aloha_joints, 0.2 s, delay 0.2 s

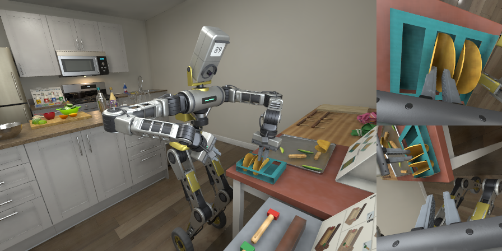R joints 88 86 -100 123 -52 55 -159, 334 -206 118, 2 74 -67, -2 -67 -74, 17. L joints 85 12 -92 82 -87 88 -15, 432 1 56, -14 -1 -99, -99 -9 14, 11. Torso joints 378. Base. Camera 785 -723 468, -74 61 -29, 65 76 -6
[1.482, 0.214, -1.612, 1.429, -1.510, 1.539, -0.269, 0.10, 1.541, 1.494, -1.739, 2.138, -0.902, 0.961, -2.776, 0.16, 0.378, 0.000, 0.000, 0.000]

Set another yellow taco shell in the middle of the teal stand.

[1.480, 0.214, -1.613, 1.427, -1.511, 1.537, -0.270, 0.05, 1.541, 1.494, -1.739, 2.138, -0.901, 0.962, -2.776, 0.16, 0.378, 0.000, 0.000, 0.000]
